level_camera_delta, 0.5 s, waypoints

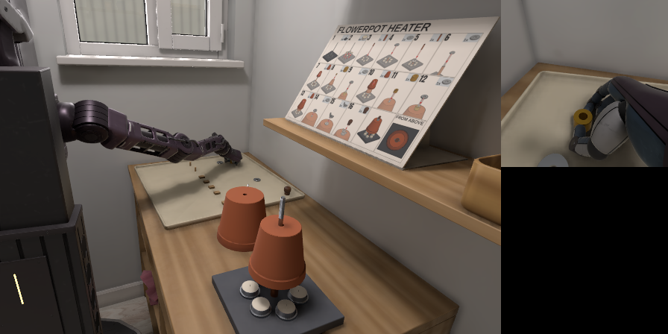R -63 527 1402, -15 81 57, 96 -1 27, 10, tips 14 23 91, 15 53 92, 5 37 54, -8 33 49, -18 33 44. Base. Camera 1319, 2 37 93, 100 -5 0

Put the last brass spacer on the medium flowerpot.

R500481496500500500490t500504498i501492497m500501499r500501499l500502498 B500500500
